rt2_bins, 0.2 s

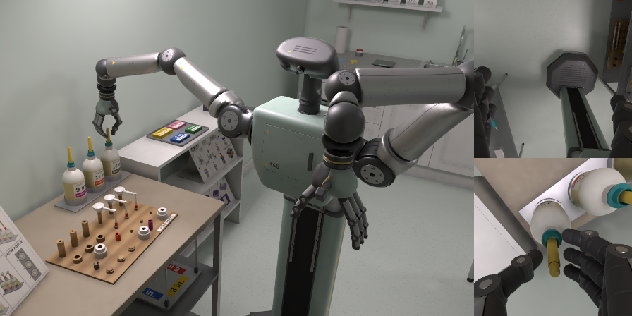R 94 -871 226, 5 -3 -100, 94 -32 5, 22, tips 0 -21 145, 23 19 146, 0 19 146, -23 19 147. L 425 233 420, 0 0 -100, 0 -100 0, 126, tips 0 76 145, 23 -74 147, 0 -74 147, -23 -74 147. Base. Camera 1174 481 940, -75 -49 -44, -56 82 5

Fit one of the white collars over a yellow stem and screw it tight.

0 128 127 134 130 127 128 209 128 128 128 128 128 128 128 128 128 128 128 128 128 128 128 128 128 128 0 128 128 128 128 128 128 128 128 128 128 128 128 128 128 128
